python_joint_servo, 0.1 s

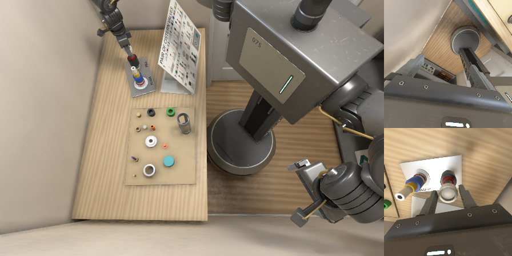R joints 84 84 -99 88 -75 0 108, 367 -648 167, 0 0 -100, -24 -97 0, 51. L joints -12 138 38 140 -58 47 161, 304 317 471, -11 0 -99, -23 -97 3, 110. Torso joints 821. Base. Camera 530 178 1045, -17 -29 -94, -79 62 -5
right.servo_j([1.464, 1.460, -1.731, 1.532, -1.304, -0.001, 1.886])
right.gripper.move(0.051)
left.servo_j([-0.205, 2.412, 0.669, 2.450, -1.013, 0.822, 2.808])
left.gripper.move(0.110)
torso.move(0.821)
base.move(0.000, 0.000, 0.000)

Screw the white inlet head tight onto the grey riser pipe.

right.servo_j([1.455, 1.460, -1.721, 1.530, -1.305, -0.002, 1.347])
